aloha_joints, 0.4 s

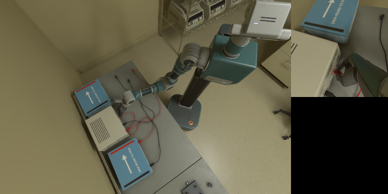R joints 1 14 44 101 5 -86 102, 398 -530 47, 70 8 -71, -49 -67 -56, 0, tips 11 37 123, 16 59 125, 7 45 63, -10 43 56, -22 42 51. Torso joints 769. Base. Camera 584 -216 1077, -35 -16 -92, -32 95 -5
[0.018, 0.237, 0.768, 1.761, 0.089, -1.500, 1.787, 0.00, 0.011, 0.037, 0.123, 0.016, 0.059, 0.125, 0.007, 0.045, 0.063, -0.010, 0.043, 0.056, -0.022, 0.042, 0.051, 0.769, 0.000, 0.000, 0.000]

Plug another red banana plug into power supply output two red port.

[0.027, 0.246, 0.707, 1.754, -0.014, -1.483, 1.809, 0.00, 0.018, 0.060, 0.113, 0.021, 0.033, 0.113, 0.007, 0.045, 0.064, -0.010, 0.043, 0.056, -0.021, 0.042, 0.051, 0.769, 0.000, 0.000, 0.000]
